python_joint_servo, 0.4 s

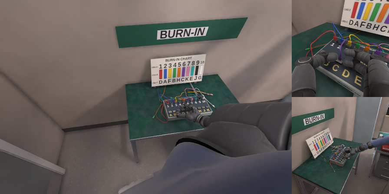R joints -49 34 20 111 -6 -1 129, 454 -611 84, 90 1 -44, 0 -100 -2, 13, tips 0 -18 159, 15 17 160, -15 17 160. Torso joints 941. Base. Head -35 50. Camera 113 -53 952, 53 -36 -77, -57 -82 0
arm.servo_j([-0.857, 0.597, 0.348, 1.933, -0.111, -0.023, 2.258])
arm.gripper.move(0.013)
arm.move_thumb(0.000, -0.018, 0.159)
arm.move_index(0.015, 0.017, 0.160)
arm.move_middle(-0.015, 0.017, 0.160)
torso.move(0.941)
base.move(0.000, 0.000, 0.000)
head.move(-0.610, 0.874)

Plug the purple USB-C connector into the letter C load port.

arm.servo_j([-0.824, 0.474, 0.324, 1.969, 0.036, -0.041, 2.099])
arm.move_middle(-0.015, 0.018, 0.160)
head.move(-0.607, 0.873)
